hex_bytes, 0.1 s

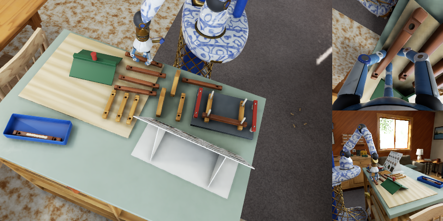R -41 995 882, 2 100 5, -35 5 -93, 31, tips 0 -12 148, 23 18 147, -23 18 147. Base. Camera 1022, 6 86 50, 100 -7 0

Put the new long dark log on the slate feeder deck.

8097FC7C0800800800E33800800800800800800800800800800800800
